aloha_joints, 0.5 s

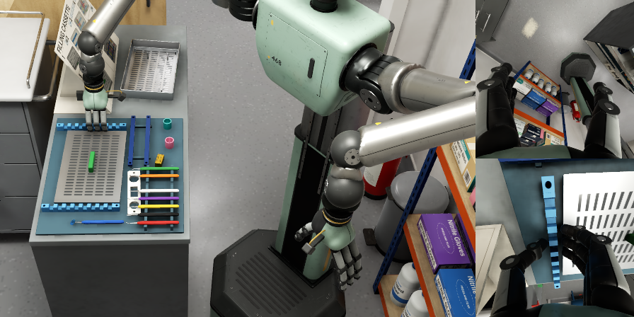R joints 86 78 -126 88 -47 3 48, 406 -548 35, 5 6 -100, 61 79 8, 22, tips 0 -21 145, 23 18 146, 0 18 146, -23 18 146. L joints -19 124 19 121 -70 25 -133, 422 398 351, 0 0 -100, 0 -100 0, 126, tips 0 76 145, 23 -74 147, 0 -74 147, -23 -74 147. Torso joints 915. Base. Camera 1143 795 1487, -50 -47 -73, -74 67 6
[-0.332, 2.156, 0.333, 2.110, -1.220, 0.435, -2.327, 1.00, 0.000, 0.076, 0.145, 0.023, -0.074, 0.147, 0.000, -0.074, 0.147, -0.023, -0.074, 0.147, 1.501, 1.355, -2.194, 1.533, -0.816, 0.056, 0.846, 0.17, 0.000, -0.021, 0.145, 0.023, 0.018, 0.146, 0.000, 0.018, 0.146, -0.023, 0.018, 0.146, 0.915, 0.000, 0.000, 0.000]

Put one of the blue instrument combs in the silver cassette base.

[-0.333, 2.156, 0.334, 2.110, -1.219, 0.436, -2.326, 1.00, 0.000, 0.076, 0.145, 0.023, -0.074, 0.147, 0.000, -0.074, 0.147, -0.023, -0.074, 0.147, 1.498, 1.354, -2.194, 1.532, -0.812, 0.056, 0.846, 0.10, 0.000, -0.016, 0.145, 0.023, 0.014, 0.146, 0.000, 0.014, 0.146, -0.023, 0.014, 0.146, 0.915, 0.000, 0.000, 0.000]
